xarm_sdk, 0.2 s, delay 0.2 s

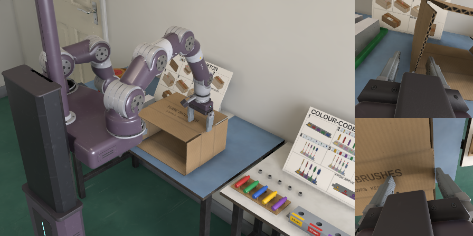R 518 -115 952, 0 4 -100, -1 -100 -4, 94. L 421 167 839, 99 0 -17, 0 -100 0, 60. Base. Camera -712 -1166 2014, 61 58 -54, 70 -72 0
right.set_servo_cartesian([517.7, -115.2, 952.1, -177.7, 0.0, -0.4])
right.set_gripper_position(849)
left.set_servo_cartesian([421.3, 166.9, 839.2, -179.8, -80.2, -0.1])
left.set_gripper_position(543)
base.move(0.0, 0.0, 0.0)

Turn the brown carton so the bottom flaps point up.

right.set_servo_cartesian([516.7, -115.6, 948.2, -178.4, 0.2, -0.4])
right.set_gripper_position(850)
left.set_servo_cartesian([427.2, 167.5, 838.4, -180.0, -79.9, 0.0])
base.move(0.0, 0.1, 0.0)
